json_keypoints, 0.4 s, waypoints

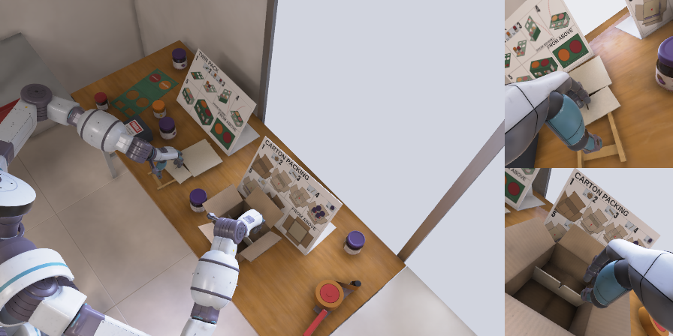R 788 -336 145, 4 1 -100, 100 8 4, 16, tips 21 40 154, 30 76 154, 6 77 154. L 729 142 45, -5 0 -100, -100 -8 5, 78, tips 21 -9 153, 30 -107 155, 6 -107 154. Base. Camera 244 -902 1828, 37 39 -84, 77 -63 5
{"right": {"points": [783.6, -336.2, 264.5, 770.2, -337.0, 143.8, 806.2, -334.0, 145.2], "thumb": [21.4, 39.7, 153.5], "index": [30.1, 76.0, 154.4], "middle": [6.2, 76.6, 154.1]}, "left": {"points": [735.6, 142.6, 165.1, 680.4, 138.6, 47.9, 777.8, 146.0, 42.6], "thumb": [21.4, -8.9, 153.3], "index": [30.2, -107.4, 154.6], "middle": [5.8, -106.9, 154.5]}, "base": [0.0, 0.0, 0.000]}

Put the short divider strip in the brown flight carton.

{"right": {"points": [784.0, -336.6, 313.1, 770.0, -337.4, 192.5, 806.2, -334.4, 193.8], "thumb": [21.6, 39.6, 153.5], "index": [30.1, 75.5, 154.5]}, "left": {"points": [726.7, 143.0, 155.2, 671.9, 139.0, 38.0, 768.4, 146.3, 32.7], "thumb": [21.2, -9.4, 153.7], "index": [30.2, -107.5, 154.6], "middle": [6.1, -106.1, 154.4]}}
